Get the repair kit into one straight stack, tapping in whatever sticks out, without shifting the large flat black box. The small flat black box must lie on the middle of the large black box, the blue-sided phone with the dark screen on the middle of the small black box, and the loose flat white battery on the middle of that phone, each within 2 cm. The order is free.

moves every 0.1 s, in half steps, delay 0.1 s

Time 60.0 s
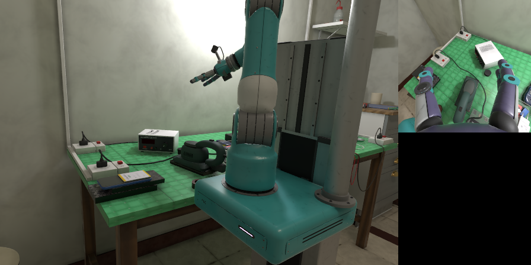C513 R500504506418550529535504593106t500437622i510562623m490562623e537455428

hold
Rt500506503i500497501m500497501
Rt500527508i500483506m500483506
Rt500556507i500464509m500464509
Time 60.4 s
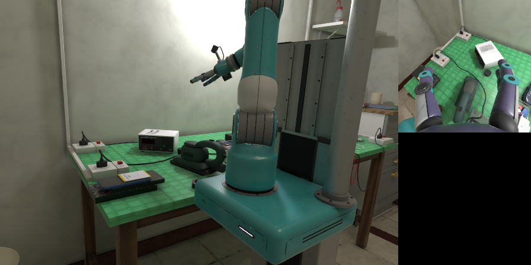C513 R500504506418550529535504593106t500439624i510561624m490561624e537455428

Rt500577494i500454507m500454507
Rt500576479i500457502m500457502
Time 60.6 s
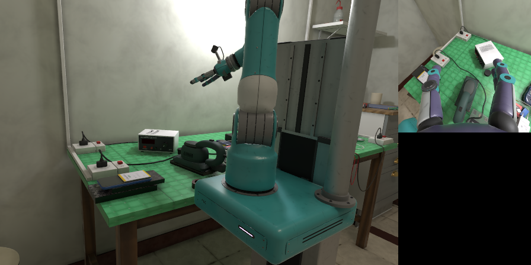C513 R500504506418550529536504593059t500470631i510543630m490543630e537455428

Rt500551478i500472499m500472499
hold
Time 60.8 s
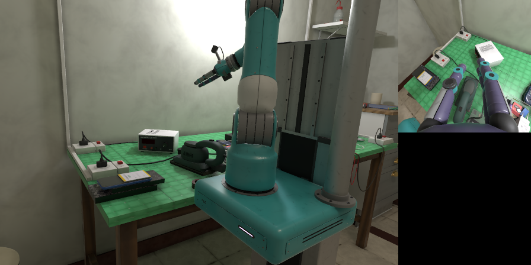C513 R500504506418550529536504593000t500508625i510522632m490522632e537455428

hold
R498502499498500499500t500514490
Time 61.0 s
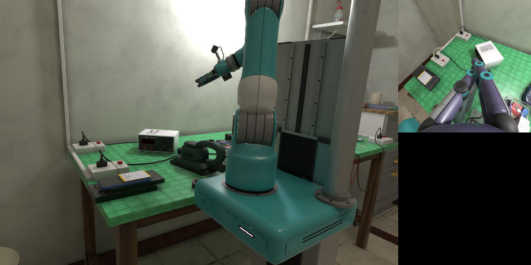C513 R500504506418550529536504593000t500518620i510519632m490519632e537455428

R492510489491504495500t500514490
R482520477484508492500t500513490i500489499m500489499
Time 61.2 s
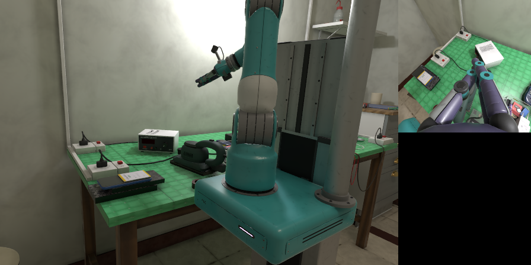C513 R500505506418550529536505593000t500519620i510519632m490519632e537455428

R474530467478510486500t500514488
R471536460472514484500t500513489i500490499m500490499
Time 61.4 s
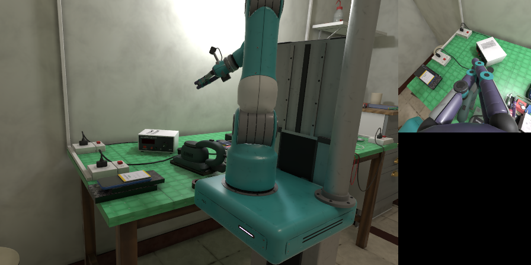C513 R498508503421555528539510591000t500518620i510520632m490520632e536455425

R467540459472516481500t500514488i500490499m500490499
R466542456473516482500t500516487i500490499m500490499
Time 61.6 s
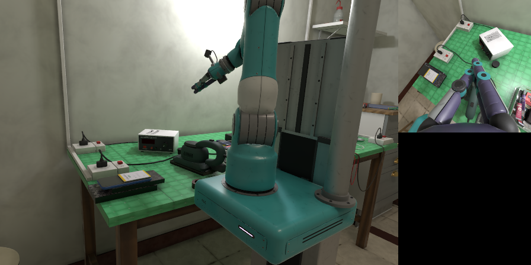C513 R495512499427563526545517588000t500517621i510519632m490519632e535454421

R466546456473516482500t500517486
R466550456474518480500t500516487
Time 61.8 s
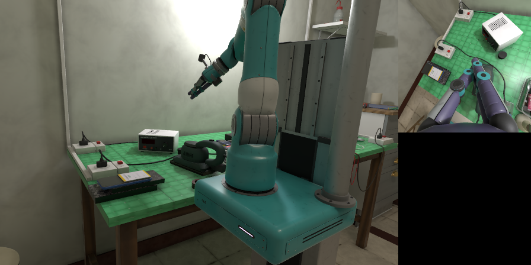C513 R492515495431568524550520584000t500517621i510519632m490519632e535454420

R463552454477520479500t500516486
R462556451479520480500t500515486i500491499m500491499
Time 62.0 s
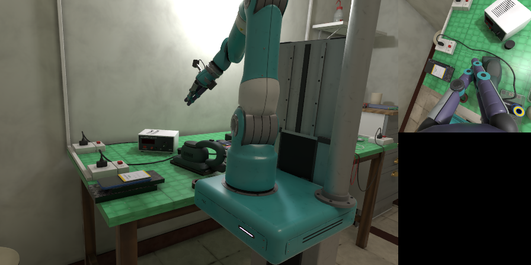C513 R489521491438575522557524579000t500517621i510519632m490519632e535454418

R463562450479522480500t500516485
R461566449480522478500
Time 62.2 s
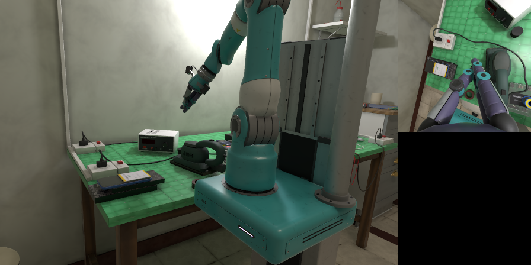C513 R485527485445581520564526572000t500517620i510519632m490519632e536454417

R459572448481524479500t500515486
R459578448485526481500t500514487
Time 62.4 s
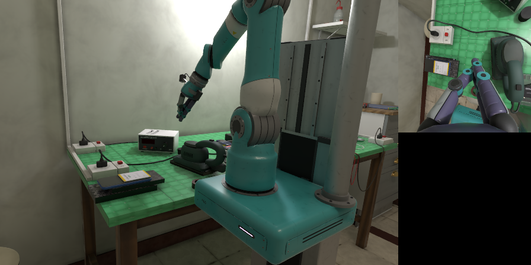C513 R481534480453586518571525565000t500517620i510519632m490519632e535454419

R461582449486526484500t500516485i500492499m500492499
R464584452488528485500t500515486
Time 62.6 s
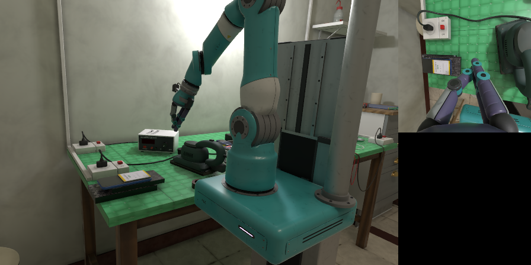C513 R477542475461591517579523557000t500516620i510518632m490518632e533454422

R466588456487530486500t500516485
R470588462488530489500t500514487
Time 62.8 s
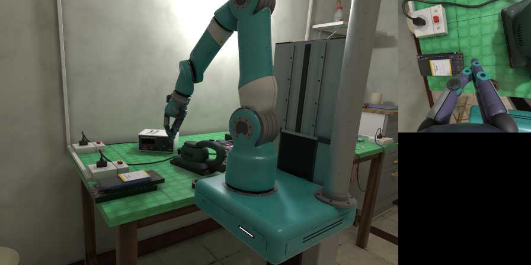C513 R473551470469593517585520549000t500516620i510518632m490518632e527455426

R477578470488526492500t500516485
R484560478491522495500t500515486i500493499m500493499
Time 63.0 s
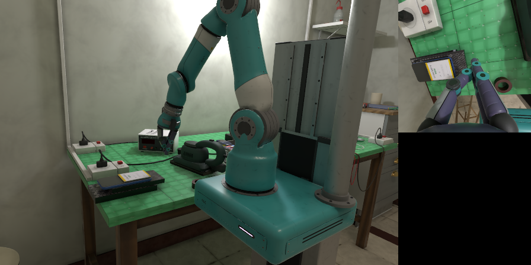C513 R469563465476596515592517536000t500516620i510518632m490518632e515458433

R492534489
Rt500516485i500494499m500494499
